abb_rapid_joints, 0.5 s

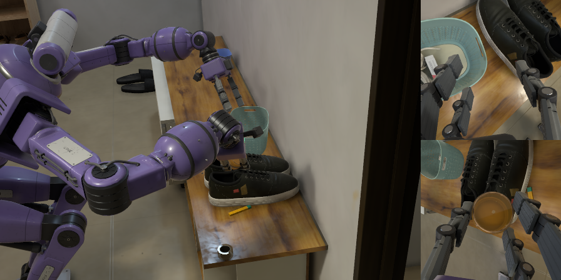R joints 97 86 -45 100 112 -59 -138, 725 -165 636, 21 61 -76, -11 -76 -64, 49. L joints 90 76 -31 88 99 -71 10, 776 207 615, 25 -54 -81, -37 -82 43, 70. Torso joints 59. Camera 510 -1482 1485, 9 86 -51, 99 -15 -7
T_ROB_R: MoveAbsJ [96.6,86.2,-45.4,99.6,112.1,-59.0,-137.7], vmax, fine, tool0;
T_ROB_R: g_MoveTo 49.2;
T_ROB_L: MoveAbsJ [90.3,76.2,-30.9,88.1,99.1,-70.8,9.5], vmax, fine, tool0;
T_ROB_L: g_MoveTo 70.4;
Set_torso [59.4];

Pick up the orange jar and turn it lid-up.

T_ROB_R: MoveAbsJ [91.4,87.2,-42.3,102.5,128.1,-53.0,-131.3], vmax, fine, tool0;
T_ROB_R: g_MoveTo 43.4;
T_ROB_L: MoveAbsJ [71.9,81.5,-16.7,103.9,113.3,-56.5,7.9], vmax, fine, tool0;
